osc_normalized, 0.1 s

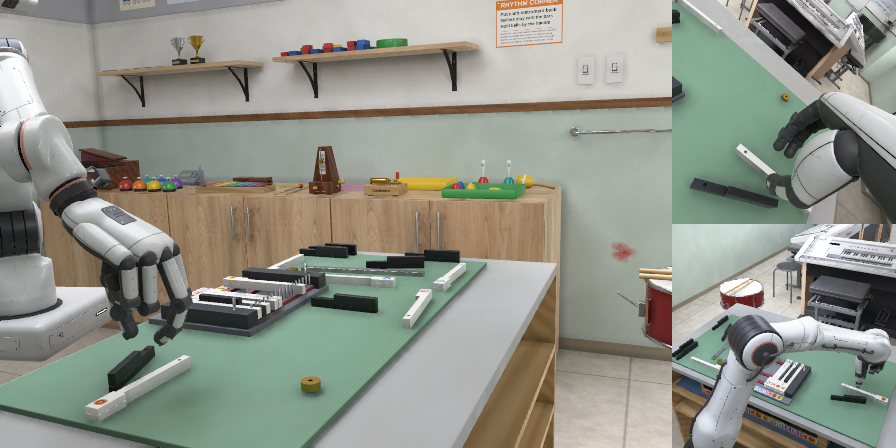R 561 -387 95, 0 2 -100, 99 -12 0, 36, tips 21 38 177, 33 95 178, 9 95 178, -14 57 94, -31 55 85. Base. Camera 999 -1211 387, -19 97 -17, 98 18 -4

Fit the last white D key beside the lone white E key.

[0.004, -0.057, 0.002, 0.009, 0.006, -0.069, 0.47, 0.000, 0.000, 0.000, 0.000, 0.000, 0.000, 0.000, 0.000, 0.000, 0.000, 0.000, 0.000, 0.000, 0.000, 0.000, 0.000, 0.000, 0.000]
